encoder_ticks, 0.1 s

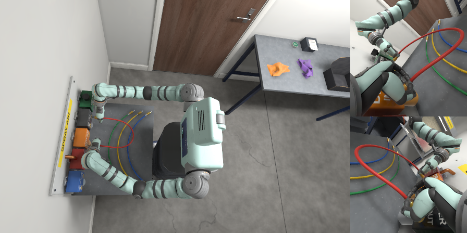R joints 45 21 -5 76 102 -118 -28, 541 -155 142, 13 5 -99, 0 100 5, 1, tips 14 28 90, 16 46 92, 5 38 52. L joints 54 13 -21 70 92 -99 -26, 543 10 142, 12 -5 -99, 0 100 -5, 1, tips 13 -29 90, 15 -47 92, 5 -38 53. Torso joints 331. Base. Camera 335 251 1391, -18 -33 -93, -98 1 19
2562,2287,1992,2914,3213,710,1726,1,14,28,90,16,46,92,5,38,52,2660,2195,1803,2847,3099,923,1754,1,13,-29,90,15,-47,92,5,-38,53,331,0,0,2048

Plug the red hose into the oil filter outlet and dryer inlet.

2574,2285,1994,2890,3206,715,1711,0,16,41,84,18,35,85,5,38,52,2673,2191,1807,2821,3097,929,1739,1,16,-40,85,18,-35,85,5,-38,53,331,0,0,2048
